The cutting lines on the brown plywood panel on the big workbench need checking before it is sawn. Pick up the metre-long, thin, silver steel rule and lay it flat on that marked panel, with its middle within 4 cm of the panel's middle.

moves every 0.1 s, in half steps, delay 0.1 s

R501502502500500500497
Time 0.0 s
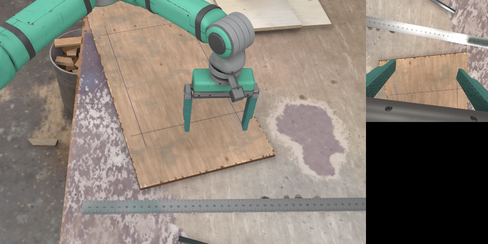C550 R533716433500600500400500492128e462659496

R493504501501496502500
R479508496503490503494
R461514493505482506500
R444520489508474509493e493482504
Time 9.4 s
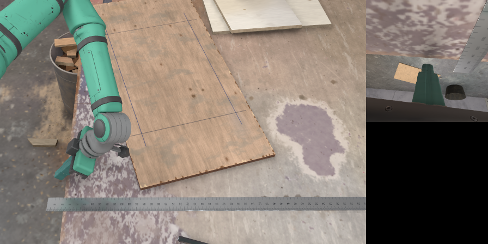C550 R430777433442581502496500400000e436675510

R502456467500496500540
R501454445499494498540
R501476429499492498530
R500506425499490498500
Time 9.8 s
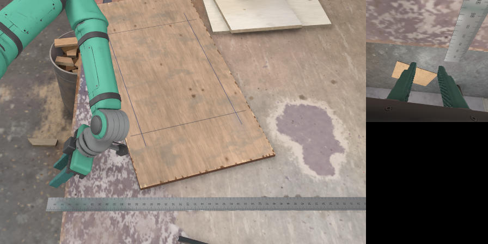C550 R430769428442582501498500400045e440671509

R500522440500492500500
R501524463
R502518483
hold
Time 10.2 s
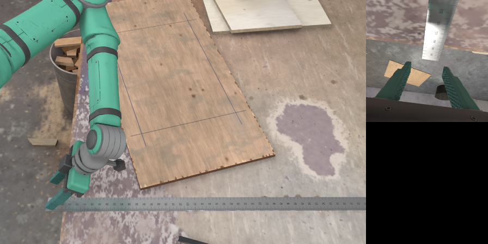C550 R430770415443582499503500400066e450679504

hold
R501500502
R501502502
R501510502498498507500
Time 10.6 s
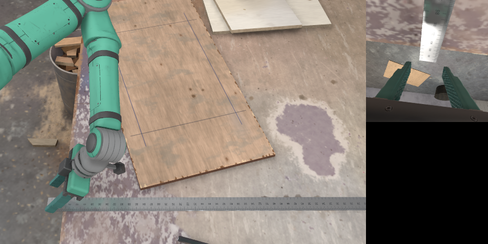C550 R430772413443582498503500400066e451680503

R500520503499498514500
R500534503500500516500
R501542502500502510500
R501538502
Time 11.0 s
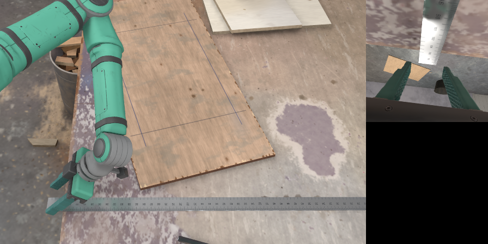C550 R429775413437578498504500400066e452685502

R501526502498500501500
R500514500
hold
hold
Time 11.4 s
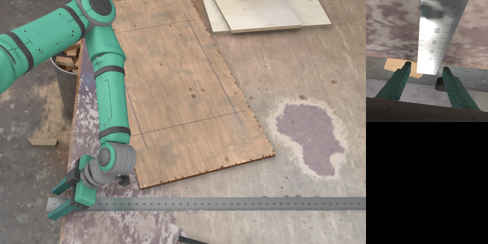C550 R429781413435576497504499400066e453689501

R503500503
R503500503500500500460
R503502503500500500460
R501502502500500500460
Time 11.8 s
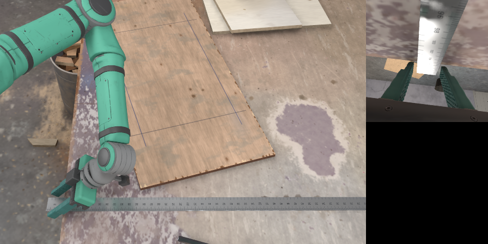C550 R429781413435576497504500400042e453689501

R501502502500500500490
R501500502500500500490
R501488502501500502490
R502474506500500503500
R502468522500502503500
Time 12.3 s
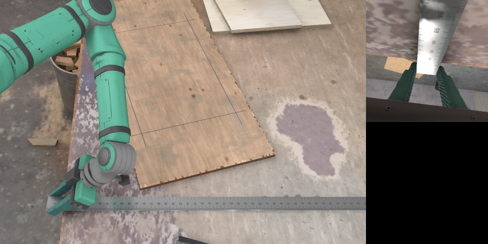C550 R429780413435576498504500400042e453688501

R500472538500504503500
R502480556501506502500
R502492566500506500500
R503502567500506500500
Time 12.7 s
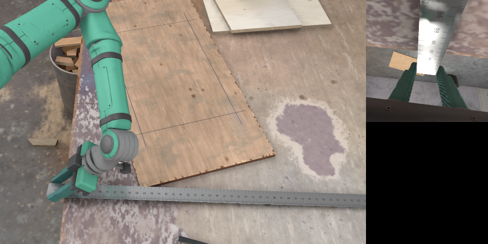C550 R429774422434575500500500400042e449681504

R503506560500506500500
R504510543
R503512526502502499500
R502510512
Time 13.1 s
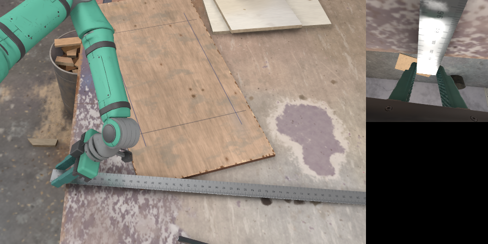C550 R429776432434575502496499400042e442676508

hold
hold
hold
R501500502500500500522
hold
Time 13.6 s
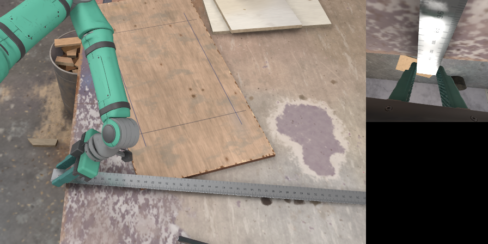C550 R429777433434575503496500400042e441676509

hold
hold
R514498501
R531488500499500498500
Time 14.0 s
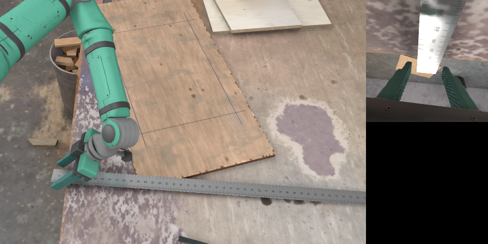C550 R429777433434575503496500400064e441676509

R558480499499500496500
R587476499500500490500
R605478499500500484500
R612484498500500484500
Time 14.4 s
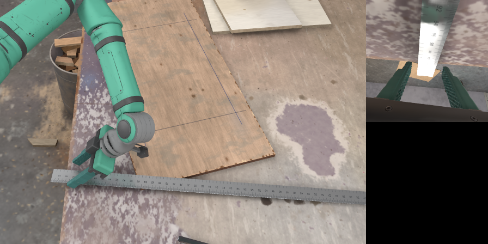C550 R444772433439579503496500400064e445673507

R617488497499500483500
R618492496500500482500
R618494496501500479500
R618496496501500479500
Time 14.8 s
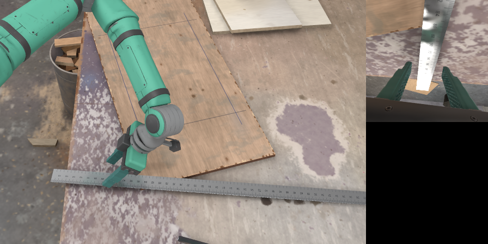C550 R468769432449586503496501400064e453668503

R617496497499500480500
R620498498499500480500
R620500498501500479500
R620502498501500479500
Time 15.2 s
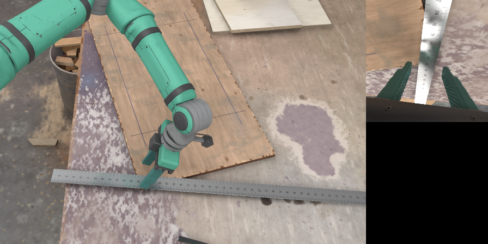C550 R493768431462592503496502400064e461667498

R620504498499502477500
R620504498499502477500
R620504495501500479500
R621506496501500479500
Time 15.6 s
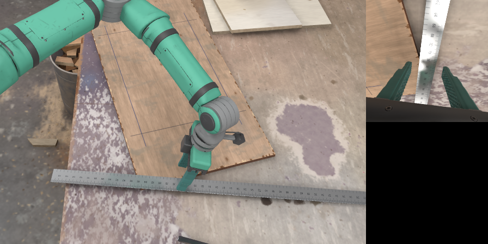C550 R515768430475597503496502400064e469667492

R620510498501500479500
R620512498501500479500
R617514497500500482500
R612516498499500483500
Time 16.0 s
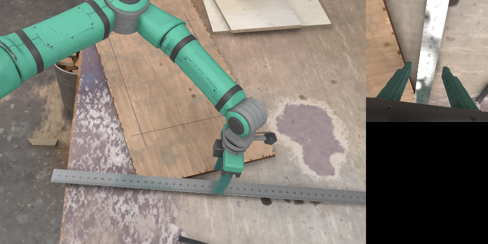C550 R544770429490599504496503400064e477669484

R597518498500500484500
R571518499
R544514500501502494500
hold
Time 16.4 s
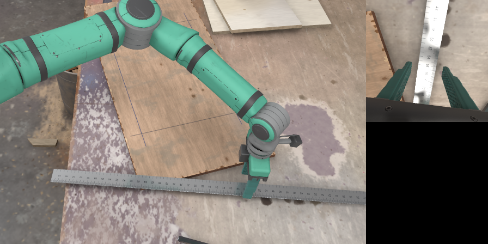C550 R560772428497600503497503400064e484673476

hold
hold
hold
R503502500
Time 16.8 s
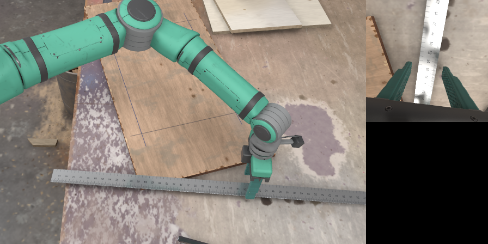C550 R562773428499600504496504400064e485674475

R503504500
R503514500500498500500
R501522502
R501526502
R501524502
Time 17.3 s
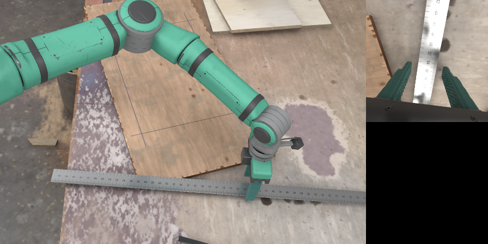C550 R563775428499600504497504400064e485675474

R501520502
R501516502
hold
hold
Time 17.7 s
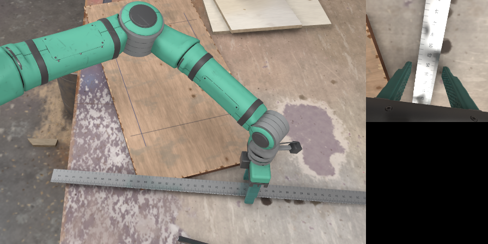C550 R563779428499600504497504400064e486678474

R503502503500500500460
R503502503500500500460
R501502502500500500460
R501502502500500500490
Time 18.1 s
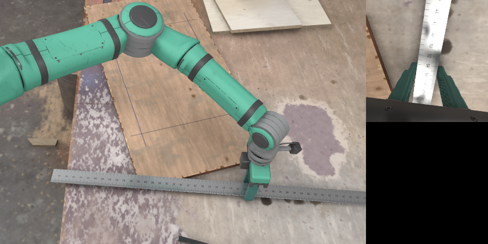C550 R563780428499600504497504400041e486678474

R501500502500500500490
R501494502500500500490
R501484502
R501474502
R501470502
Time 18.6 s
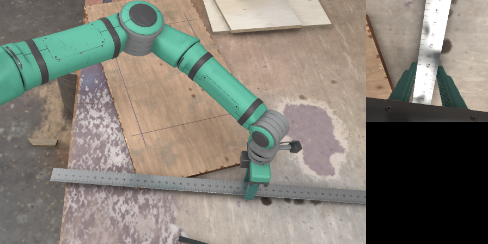C550 R563778428499600504497504400042e485677474

R503476500
hold
R502496499
hold
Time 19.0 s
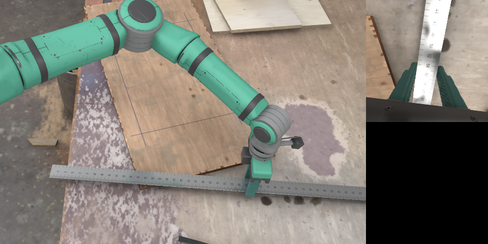C550 R563774428499600504497504400042e485675475

hold
hold
R496486511498502501500
R489476527498508501500
R478472552497514500500
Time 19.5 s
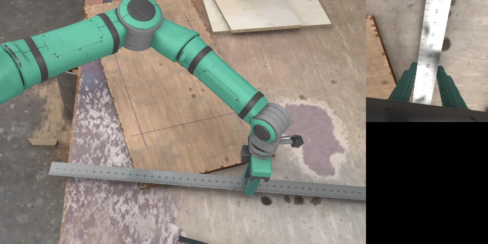C550 R562772430498600503495503400042e485674475

R465478570497518500500
R457484587497522500500
R455490594498524501500
R453494598498524501500
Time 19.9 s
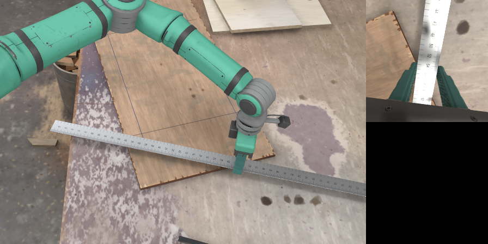C550 R554768445500600502477502403042e475671487

R452496596498524501500
R450498597498524501500
R452498599500524500500
R452500599500522500500
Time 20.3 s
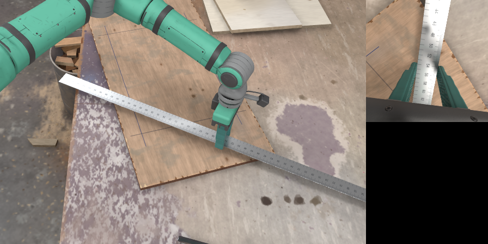C550 R543768465500600500457500410042e460669499

R453500598498522501500
R453498598498524501500
R453498598500524500500
R453498598500524500500
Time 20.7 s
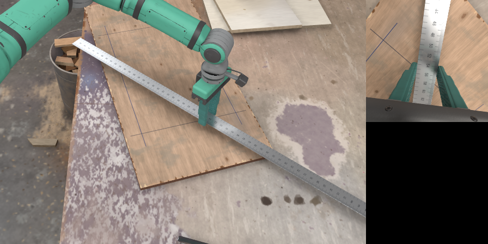C550 R533768486500600499439500421042e445669507

R453500598501524502500
R453500598501524502500
R453500598501524502500
R453498598500524500500
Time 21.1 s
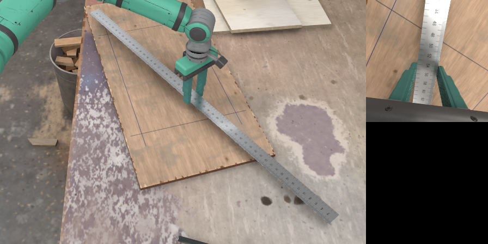C550 R522768507500600499423499436042e432669512

R453500598502524499500
R452502599502524499500
R452506596501524502500
R454514592501522502500
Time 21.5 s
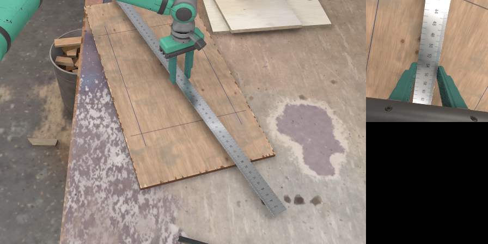C550 R512768527501600499411500454042e421670515

R460522584501520502500
R469530564501514502500
R485534538502506499500
R495532517502500499500
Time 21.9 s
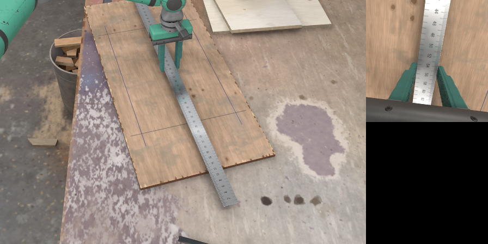C550 R504773542500600499405499468042e416674516

R499522506
R501510502
R501504502
hold
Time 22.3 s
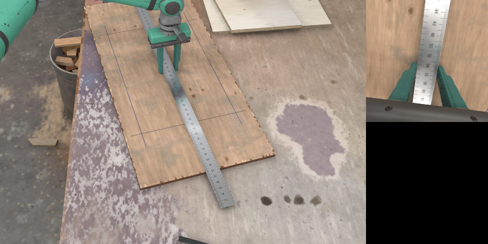C550 R503778544500600500405500468042e415677516

R503502500
R503504500500500500524
hold
hold
hold
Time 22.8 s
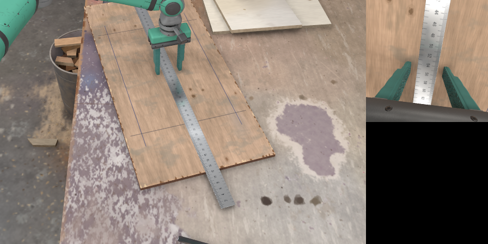C550 R503778544500600500405500468066e416677516

R501502502500500500510
R500484500
R499460498500500500520
R492434491
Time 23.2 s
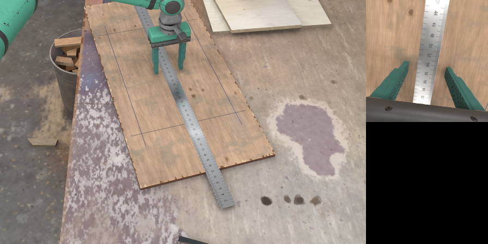C550 R503775543500600500405500468089e415676516

R485416481500500500521
R477412472
R474422465498500501510
R476442468
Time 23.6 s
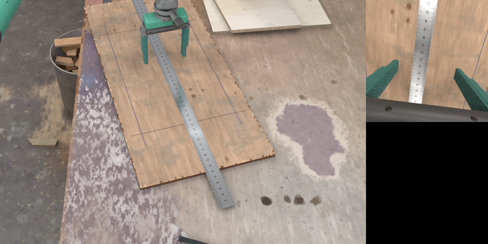C550 R499758538500600501405501468127e409665517

R481464474
R493484488
R499498498
hold
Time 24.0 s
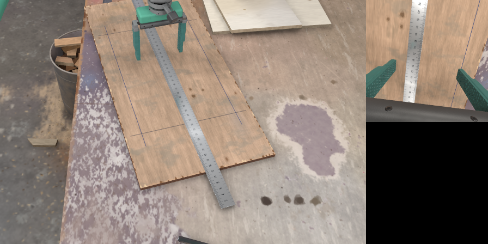C550 R495750534500600501405500468127e403659516

hold
hold
hold
R501504502
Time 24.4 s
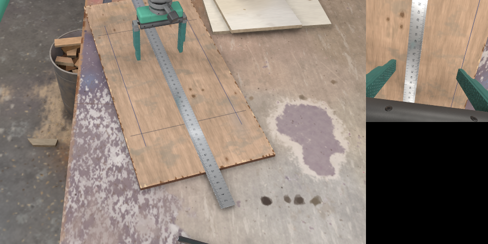C550 R496750534500600500405500468127e403659516

R501504502
hold
hold
hold
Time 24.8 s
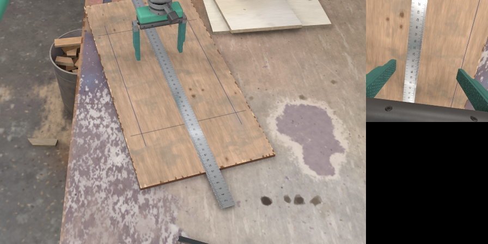C550 R495750534500600500405500468127e403659516

hold
hold
hold
hold
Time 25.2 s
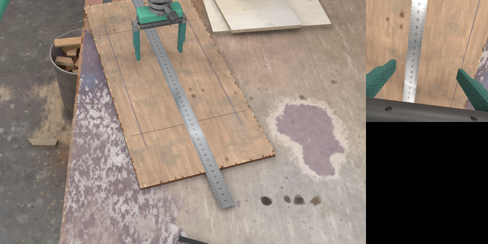C550 R495750534500600500405500468127e403659516

done
